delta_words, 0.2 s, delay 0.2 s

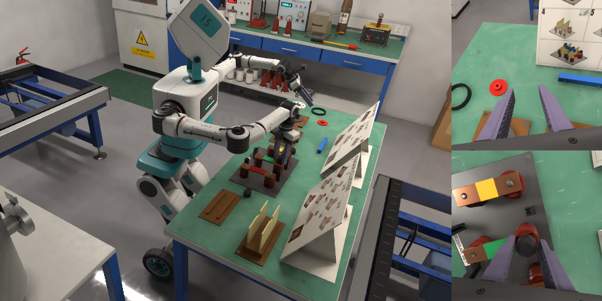R 299 870 1244, 1 100 0, 62 0 -78, 41. L 517 784 1688, 68 72 -11, -16 0 -99, 44. Base. Camera 938, 3 56 83, 100 -6 0

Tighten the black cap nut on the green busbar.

R right 0 ccw 50 L right 0 B500500500
